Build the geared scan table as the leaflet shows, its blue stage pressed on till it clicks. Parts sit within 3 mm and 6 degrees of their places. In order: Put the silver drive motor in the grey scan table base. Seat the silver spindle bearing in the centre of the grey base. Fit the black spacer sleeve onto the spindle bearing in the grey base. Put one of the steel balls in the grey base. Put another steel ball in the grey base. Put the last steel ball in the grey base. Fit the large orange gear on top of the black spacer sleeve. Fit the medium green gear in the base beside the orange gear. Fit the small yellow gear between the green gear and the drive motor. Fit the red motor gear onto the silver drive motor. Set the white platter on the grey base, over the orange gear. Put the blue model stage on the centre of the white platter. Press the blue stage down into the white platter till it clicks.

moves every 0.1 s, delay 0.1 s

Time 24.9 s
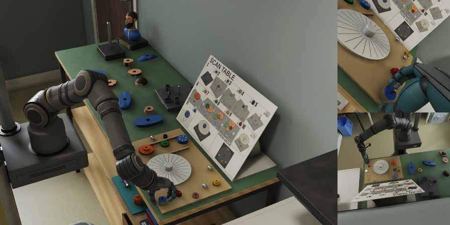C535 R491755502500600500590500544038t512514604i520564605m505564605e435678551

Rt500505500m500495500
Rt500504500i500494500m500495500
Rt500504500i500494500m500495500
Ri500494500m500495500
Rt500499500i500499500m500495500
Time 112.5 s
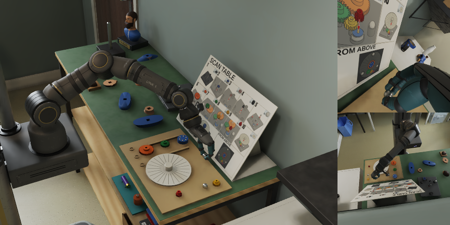C535 R527745549503600500564498423011t513526604i521549605m506550605e436683599

R451484558501489497500
R452488560501490497500e438472529
R454491562501490497500e439480526
R457494564501490497500e440487525
R462496567501489497500
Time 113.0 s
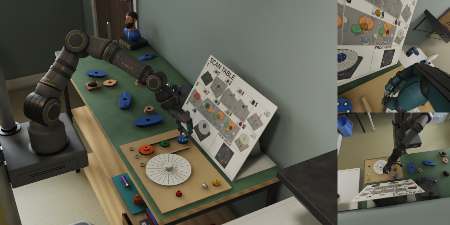C535 R507738573508600501575495434011t513526604i521548605m506550605e409668613

R468498570501489497500
R475499573501489497500
R483499574501489496500t502512497m499495498
R491500576501490496500
R499500576501490496500
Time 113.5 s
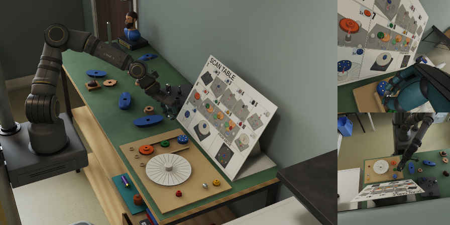C535 R496737600513599504583491445011t513526604i521549605m505550605e392670620

R508500576501490497500
R516500575502489497500
R523500573502489497500
R528500571503489496500
R532500569502489496500
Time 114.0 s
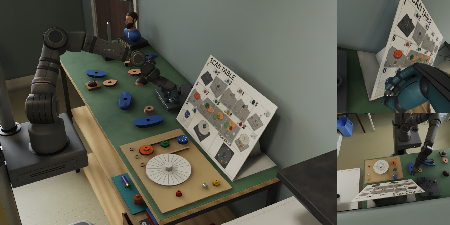C535 R500737629517598507589488456010t513526605i521549605m505550605e393677626

R536500567503489496500
R539502565503489496500
R541503563503489496500
R539506557503490497500
R536509550502491497500
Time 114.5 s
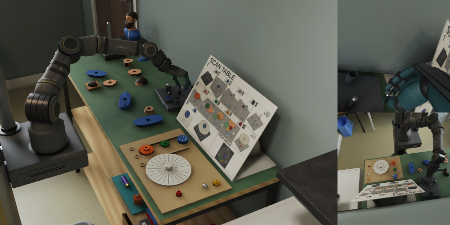C535 R514738655520597512594485469010t513526605i521549605m505550605e407689629

R528512537502493498500
R520513526502494498500
R512510514
hold
hold
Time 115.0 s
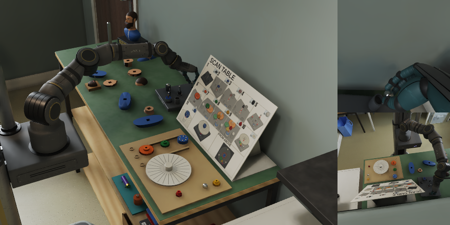C535 R523742668521597516596483477010t513526605i521549605m505550605e418698627

hold
hold
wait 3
R500498498
hold
hold
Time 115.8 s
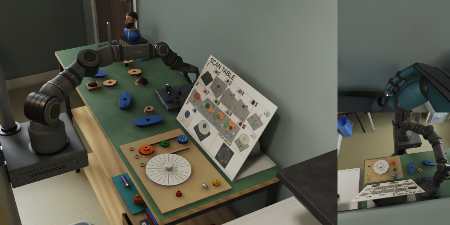C535 R523743668521596516596483477010t513526605i521549605m505550605e418698627

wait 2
R501504500
R501509501
R501513501
R501512500
R501509499
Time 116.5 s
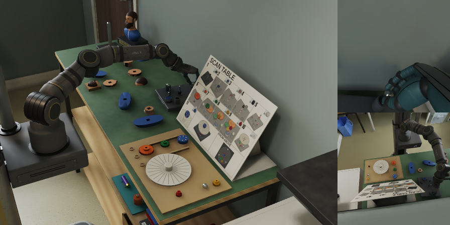C535 R523745668521596516596483477010t513526605i521549605m505550605e419699627

R501506499
hold
Rt500511496
hold
R500500499
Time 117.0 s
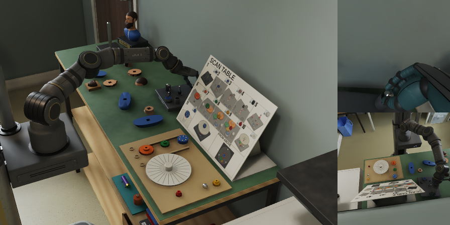C535 R523747668521596516596483477010t513526604i521549605m505550605e419700627

hold
hold
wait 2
Rt501506498i499497499m500497499
Rt500500501i500499500m500499500
Rt500499500i500501500m500501500
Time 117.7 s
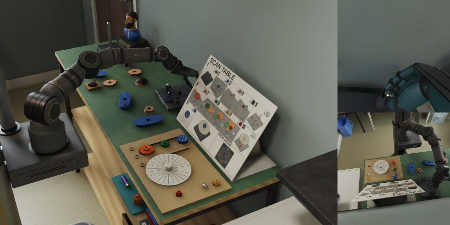C535 R523747668521596516596483477011t512526604i521549605m505551606e419700627

Rt500499500i500502500m500502500
Rt500499500i500503500m500503500
Rt500498500i500503500m500503500
Rt500495500i500508500m500506500
Rt501497500
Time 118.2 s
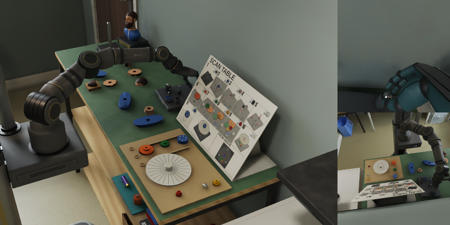C535 R523747668521596516596483477018t512523605i521552605m505554606e419700627

Ri499505500
hold
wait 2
R499496499
R498489499
R491482497
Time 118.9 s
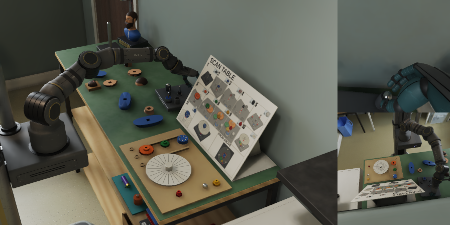C535 R523747668521596516596483477025t513520605i520559605m505559606e419700627

R479476493499500501500
R467473482e458466509
R459471468498500502500e449456504
R459472453498501503500
R464475440498501504500
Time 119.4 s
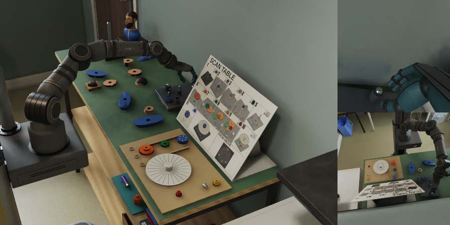C535 R514738663521597516596483477025t513520605i520559605m505559606e404687629

R472480430497501504500
R481486425497500504500
R489490421497500504500
R495494420497500504500
R501497419497501504500
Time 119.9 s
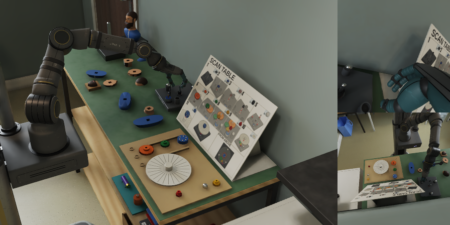C535 R505731637516598513596487477025t513520605i520559605m505559606e396669618

R505499420497501504500
R508500420
R511500421498500503500
R512500421498500503500
R514499421497500503500
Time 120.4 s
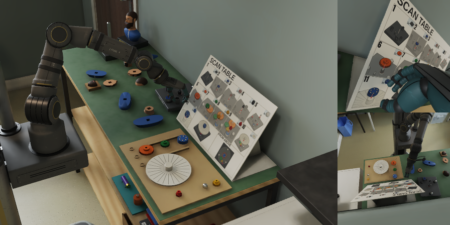C535 R507730607512599510597490477025t513520605i520559605m505559606e402659603

R516499421497500503500
R517499422498500503500
R518499422498501503500
R518499422498501503500e528504472
R518499422498501503500e530508474
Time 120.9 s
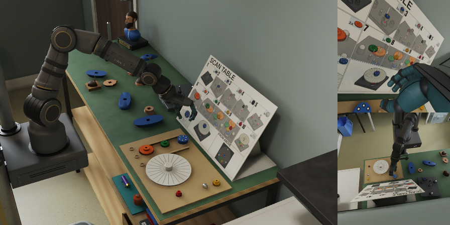C535 R513731577508599506597494477025t513520605i520559605m505559606e412657589

R519501422498500503500e532511474
R519503422498500503500
R519506422498500503500
R518510422497501502500
R518515424497501502500
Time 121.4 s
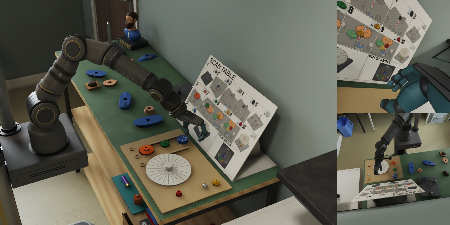C535 R520731548504600504597497477025t513520605i520559605m505559606e425663579

R517520429498501502500
R515525437498500502500
R511527451498500502500
R508527466
R504522481
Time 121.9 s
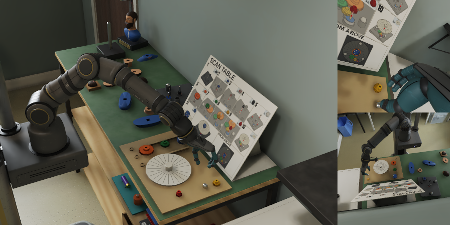C535 R526740523500600501597500477025t513520605i520559605m505559606e436674566

R502514491
hold
hold
hold
R500500500
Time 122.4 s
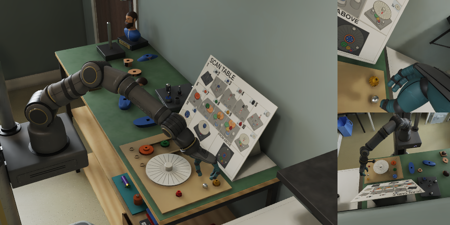C535 R527744519500600500597500476025t513520605i520559605m505559606e438676565

hold
hold
hold
R500500501
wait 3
R500507501
R499515501
R499525501
R499529501
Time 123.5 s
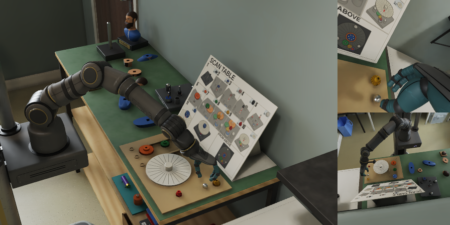C535 R526748520500600500597500476025t513520605i520559605m505559606e438677564

R500528501
R500523500
hold
R500507500
hold
